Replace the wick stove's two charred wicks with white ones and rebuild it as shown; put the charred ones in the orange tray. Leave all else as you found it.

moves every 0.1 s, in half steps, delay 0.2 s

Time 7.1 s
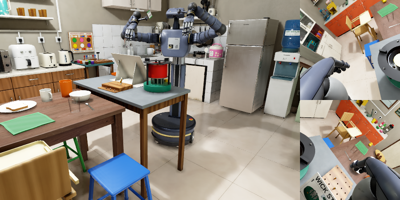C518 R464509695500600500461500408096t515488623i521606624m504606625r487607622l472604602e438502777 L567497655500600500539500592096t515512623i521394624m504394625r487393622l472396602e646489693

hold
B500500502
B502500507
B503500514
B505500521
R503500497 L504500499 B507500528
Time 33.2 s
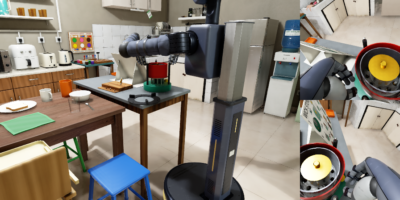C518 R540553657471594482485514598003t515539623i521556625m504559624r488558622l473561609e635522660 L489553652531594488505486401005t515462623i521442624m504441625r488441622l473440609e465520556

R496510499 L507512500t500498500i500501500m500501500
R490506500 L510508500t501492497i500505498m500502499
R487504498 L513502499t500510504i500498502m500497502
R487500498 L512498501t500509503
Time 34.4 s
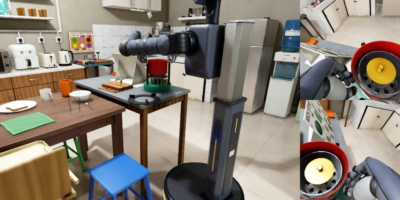C518 R538545657472594482485514598006t515536624i520556625m504558625r488558622l472560609e630517661 L491545653530595488506486401007t515464624i520443625m504442625r488441622l473440609e465515557

R495416496i502503501 L512418501
R495424496i502503501 L512424501i501498501
R494444498e491452499 L510442500
R494460498e497456498 L510462500
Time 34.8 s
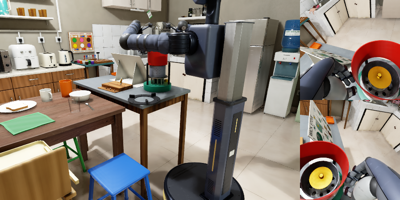C518 R538528657472594482486514598006t515536624i521557625m504558625r488558622l472560609e627509662 L491528653530595488506486401007t515464624i521442625m504442625r488441622l473440609e466506560

R494478498i502504501 L513480499i502498501
L512492501
hold
hold
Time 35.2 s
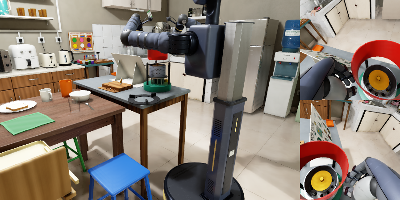C518 R538521657472594482486514598006t515536624i521557625m504558625r488558622l472560609e627503662 L491521652530595488506486401007t515464624i521443625m504442625r488441622l473440609e467503561

Li501497501
hold
R493496492 L512496497i501496501
R487496478500496503500 L507496480500500497500
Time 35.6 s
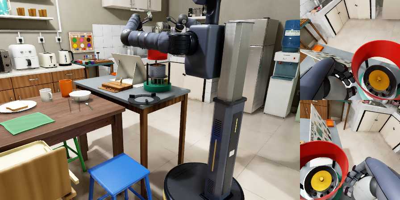C518 R538521657472594482486514598006t515536624i521558625m504558625r488558622l472560609e627503662 L491521653530595488506486401007t515464624i521443625m504442625r488441622l473440609e467503561

R478494462500494503500e481482499 L498494459500498497500
R469490440499492502500e472468497 L490492436501498498500
R464488424499492502500e461468496 L484490417501496498500i502497501
R461490417500490503500e454460491 L482490410500494497500
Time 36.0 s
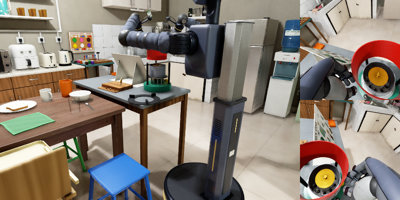C518 R534520649473594481482515597006t515536624i521557625m504558625r488558622l472560609e623500661 L488520642531595489510486401007t515464624i521442625m504442625r488441622l473440609e462504553

R460490419500490503500i501504501e447462488 L480490409500494497500
R460494419499490502500e441476489 L482494410500496497500
R461502417499490502500e443472486 L483502411498496499500
R462514420498490503500e447468481 L483516411498494499500
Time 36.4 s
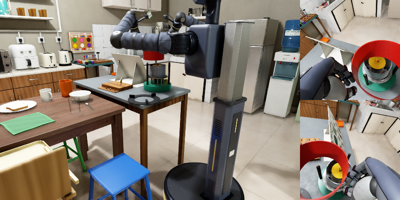C518 R528519634474594480477514596006t515536624i521558625m504558625r488558622l472560609e613493659 L482519625531595491515486402007t515464624i521442625m504442625r488441622l473440609e455506535

R462528423498490503500e447484484 L484528414500496497500
R468544429498492503500 L487544423500496497500
R470558439499492502500 L490560436
R474572451 L493572448498498499500
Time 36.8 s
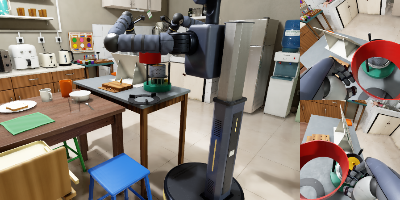C518 R521525617475594478472515595007t515536624i521558625m504558625r488558622l473560609e601490656 L476525606532595493521485403007t515464624i521442625m504442625r488441622l473440609e452510514

R476580458498494503500i502503501 L496580458500498497500
R480582460499494504500 L498584459500500497500e510516435
R480582460499494504500 L498584459500500497500
R478582459 L498584459501498498500
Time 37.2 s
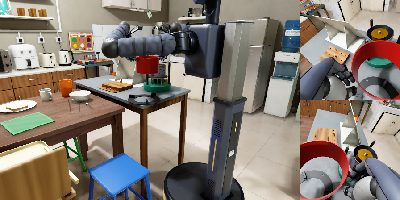C518 R517543609476594477468515594007t515536624i521558625m504558625r488558622l473560609e593497654 L472542596532594493523485404007t515464624i521442625m504442625r488441622l473440609e453515499

R478584459499496502500 L498586459500498500500
R478584459499494502500i503502500 L499586460500498497500
R478582462 L498586462500498497500
R480574466499496504500e473562483 L499578467i502497502
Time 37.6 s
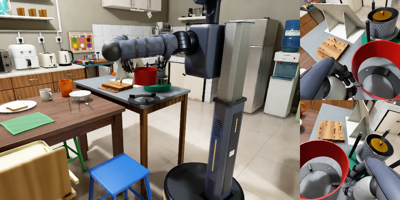C518 R514562600477594476466516593007t515536624i521558625m504558625r488558622l472560609e584508651 L469561586533594493526484405007t515464624i521442625m504442625r488441622l473440609e456517486

R484564471499496504500e479558482 L503568472501500498500
R489548482i501505502 L508550486
R491530491 L512534497
R492514497 L513518502i502498500
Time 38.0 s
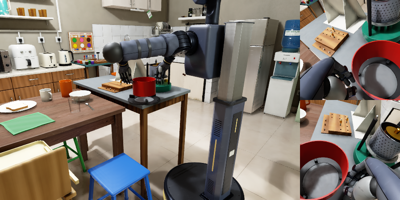C518 R512576595477594475464515592006t515536624i522556624m504558625r488558622l473560609e580518648 L467576580532594494528484405007t515464624i521442626m504442625r488441622l473440609e459517480

R492502497i501505502
hold
R494498495499498502500
Ri502505502
Li501496500
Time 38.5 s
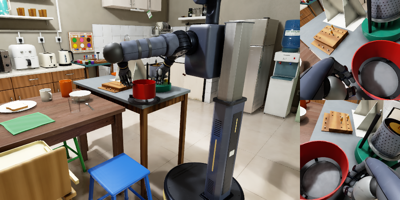C518 R512578595477594475464516592006t515536624i521557625m504558625r488558622l472560609e580519648 L467578580532594494528484405006t515464624i521443625m504442625r488441622l473440609e459518480

Ri502506502 L510500503
R501498498 L504500498i501495501
R510498500 L496500495
R517500500 L489500492
R519496501i499500500 L485496489i500499500
R512478501i499496499 L490478493i499503499
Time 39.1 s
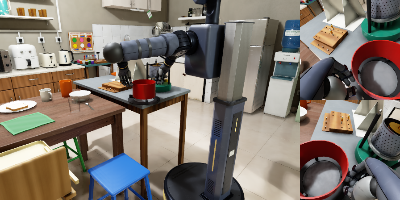C518 R513578595476594475463516592009t515536624i523562627m504558625r488558622l472560609e581519648 L467578579533594494527484405009t515464624i522439626m504442625r488441622l473440609e459517479

R506458505 L499460502
R517446520503498500500i499496499 L513448519500498503500
R532442541505494496500 L528442540499496504500
R545446560506492495500 L540446561500496507500
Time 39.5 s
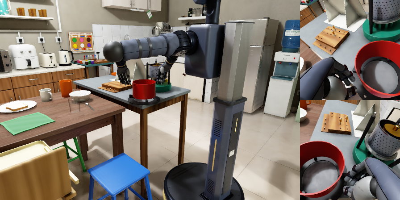C518 R516572596477594475463515592007t515536624i522559626m504558625r488558622l473560609e584514651 L465572579533594494528484405007t515464624i521441625m504442625r488441622l473440609e459516479

R553452573506492495500 L549456575500494510500e475516578
R557454579506490495500 L554462582500494510500e476514594
R556454576508490496500 L553462581500494510500e480510602
R556456576509490494500 L553462581500492510500e485504605
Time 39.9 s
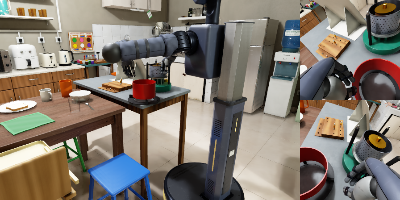C518 R526560610481596478458512590006t515536624i521558626m504558625r488558622l473560609e603505659 L474561593527596495532486406007t515464624i521442625m504442625r488441622l473440609e454519495

R556458576508490493500 L552462578502492511500
R557466579509492494500 L554462579502492511500
R560478581509492494500 L554464579500494510500
R561490582509490494500 L553464581500494510500
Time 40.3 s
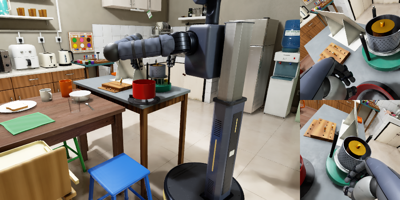C518 R541550629487598484451508587006t515536624i521558626m504558625r488558622l473560609e626499661 L487552613519598498539490409007t515464624i521442625m504442625r488441622l473440609e453519520

R561500582509490494500 L553464581500494510500
R561506582510490493500 L554466579502492511500e535474608
R561510582510490493500 L554472582502492511500e543472603
R561512582509490494500 L556486583502494511500e551472599
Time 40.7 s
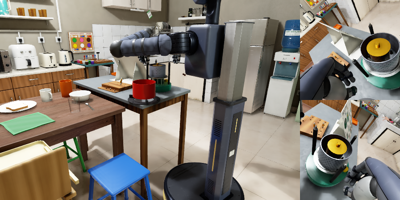C518 R553549646492599489446505584006t515536624i521558626m504558625r488558622l473560609e649501658 L497545629513599498544493410007t515464624i521442625m504442625r488441622l473440609e458515545

R561510582509490494500 L554500582502494511500
R558510580509490494500 L551512579503492510500
R554510572509490494500 L545522570501494508500
R541506555506494495500 L534522552501496506500
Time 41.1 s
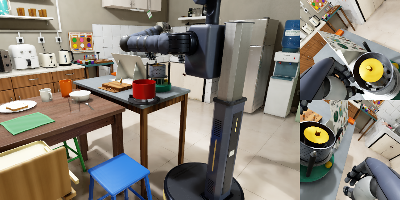C518 R567551664497600496440502580006t515536624i521558626m504558625r488558622l472560609e666505651 L509542647504600499549497413007t515464624i521442625m504442625r488441622l473440609e471511566

R526504536504496498500 L521516533502496504500
R511502515 L509508514
hold
R498498499501500498500
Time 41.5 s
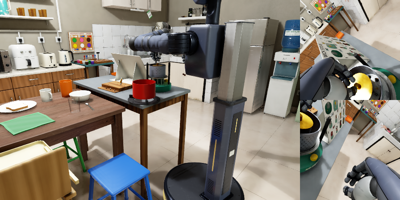C518 R575553676500600500436500577006t515536624i521558626m504558625r488558622l472560609e672506647 L516547658500600500552500415007t515464624i521442625m504442625r488441622l473440609e478512574

hold
hold
L500500500
Lt500508502i500489502m500496501r500499500
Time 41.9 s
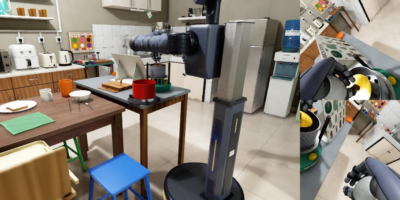C518 R575553676500600500436500577006t515536624i521558626m504558625r488558622l473560609e671506647 L516547657500600500552500415007t515464624i521442625m504442625r488441622l473440609e478512574

Lt499531502i501464500m499476502r499487502l499495501
Lt499555494i500445492m500450496r499462500l496479501
Lt499559484i500445483m500439486r499441490l494457493
Lt498545480m501451482r501446485l496449482
